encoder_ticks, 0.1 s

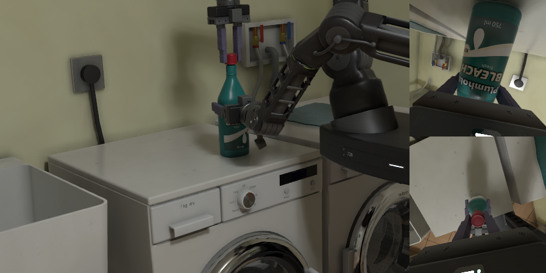R joints 66 -23 5 111 -8 75 -146, 189 -517 1130, 0 0 -100, -100 8 0, 34. L joints -55 83 10 81 124 52 -166, 185 -533 993, -28 -96 0, 96 -28 0, 83. Torso joints 591. Camera 1299 981 1355, -54 -81 -23, -82 57 -5
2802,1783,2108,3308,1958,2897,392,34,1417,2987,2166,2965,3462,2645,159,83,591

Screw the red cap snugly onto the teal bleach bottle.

2823,1785,2121,3317,1965,2885,384,29,1416,2988,2166,2965,3462,2644,160,78,592
